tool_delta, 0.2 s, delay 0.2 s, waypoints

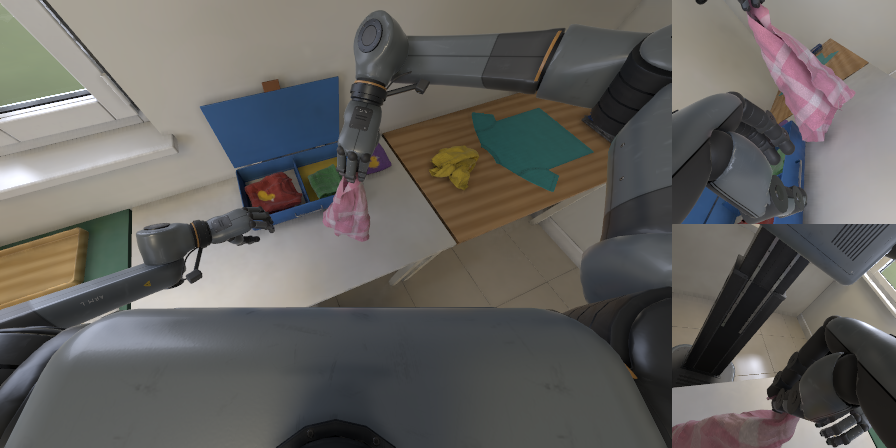R 50 381 314, -3 100 -8, -33 -8 -94, 0, tips 13 42 124, 24 48 124, 6 53 126, -13 48 121. L -204 562 258, 35 91 23, -77 42 -49, 34, tips 17 -22 124, 26 -72 125, 6 -72 125, -15 -73 121. Base. Head 0 63. Camera 745, 0 89 45, 100 0 0

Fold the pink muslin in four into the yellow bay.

R501500500499499502500t508533484i498482491m500486493r500500500 L500500500498500500499t500500500i500500500m500500500r500500500 E497499
